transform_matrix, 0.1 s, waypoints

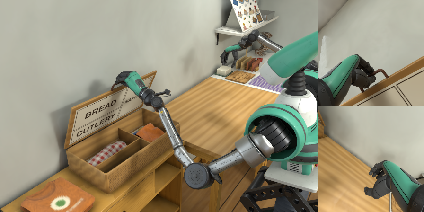R 529 -466 1100, 9 1 -100, 100 2 9, 41, tips 15 19 124, 21 75 125, 4 75 125, -12 75 122, -28 77 109. L 718 231 1189, 96 -4 -28, -28 2 -96, 0, tips 14 -36 124, 21 -50 124, 4 -48 125, -12 -52 121, -28 -50 109. Base. Camera -155 1133 1712, 53 -71 -46, -80 -60 0
right matrix: -0.020 0.996 0.091 0.529 1.000 0.020 0.007 -0.466 0.006 0.091 -0.996 1.100; gripper: 0.041; thumb: 0.015 0.019 0.124; index: 0.021 0.075 0.125; middle: 0.004 0.075 0.125; ring: -0.012 0.075 0.122; little: -0.028 0.077 0.109
left matrix: -0.044 -0.280 0.959 0.718 -0.999 0.016 -0.042 0.231 -0.004 -0.960 -0.281 1.189; gripper: 0.000; thumb: 0.014 -0.036 0.124; index: 0.021 -0.050 0.124; middle: 0.004 -0.048 0.125; ring: -0.012 -0.052 0.121; little: -0.028 -0.050 0.109
base: 0.000 0.000 0.000

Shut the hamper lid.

right matrix: -0.020 0.995 0.093 0.530 1.000 0.020 -0.002 -0.467 -0.004 0.093 -0.996 1.099; ring: -0.013 0.075 0.122
left matrix: -0.047 -0.280 0.959 0.720 -0.999 0.013 -0.045 0.230 0.000 -0.960 -0.280 1.189; thumb: 0.017 -0.049 0.120; index: 0.021 -0.046 0.123; middle: 0.005 -0.047 0.123; ring: -0.013 -0.049 0.120; little: -0.027 -0.049 0.109
